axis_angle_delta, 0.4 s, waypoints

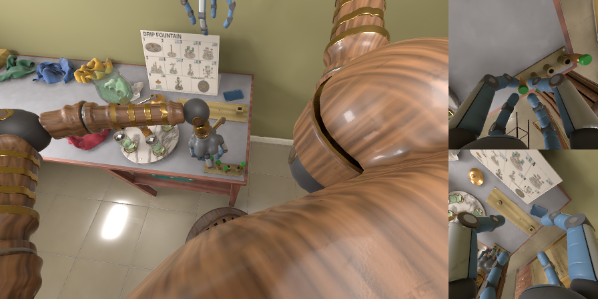R 740 -400 1267, 0 0 -100, -70 -71 0, 108, tips 0 -64 178, 64 0 179, 0 64 178, -64 0 179. L 386 -163 934, -11 -4 -99, -44 -89 8, 35, tips 0 27 179, 27 0 179, 0 -27 179, -27 0 179. Base. Camera 91 -39 1609, 39 -26 -89, -55 -83 0

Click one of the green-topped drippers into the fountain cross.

right position: 0.0 0.1 0.0; rotation: -1.00 0.04 0.01 0.1; gripper: 10.8; thumb: 0.0 0.0 0.0; index: 0.0 0.0 0.0; middle: 0.0 0.0 0.0; ring: 0.0 0.0 0.0
left position: 0.0 0.0 -2.0; rotation: -0.52 -0.62 0.59 0.2; gripper: 3.4; thumb: 0.0 0.0 -0.1; index: 0.0 0.0 0.0; middle: 0.0 0.0 0.0; ring: 0.0 0.0 0.0
base: 0.0 0.0 0.1
